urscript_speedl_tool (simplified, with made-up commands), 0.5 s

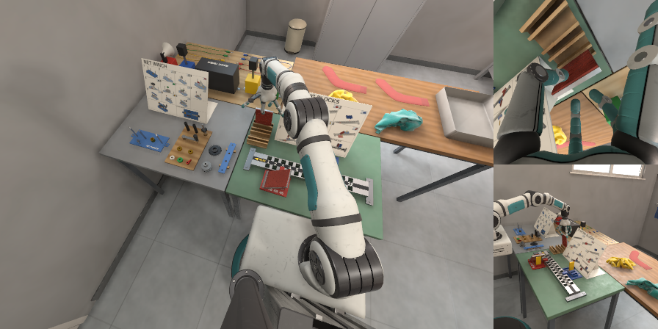R 100 744 739, 2 100 6, 29 -7 95, 47, tips 0 -31 147, 113 -37 129, 19 26 146, -19 25 147, -110 -35 132. Base. Camera 925, 0 89 46, 100 0 0

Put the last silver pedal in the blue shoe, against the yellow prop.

speedl(in_tool([-0.001, -0.005, 0.046, -0.04, 0.01, 0.00]), a=5)
rq_move(235)
set_thumb([0.000, 0.035, 0.000])
set_index([0.000, 0.000, 0.000])
set_middle([-0.020, -0.029, 0.001])
set_ring([0.021, -0.028, 0.001])
set_little([0.000, 0.000, 0.000])
set_base([0.000, 0.000, 0.000])
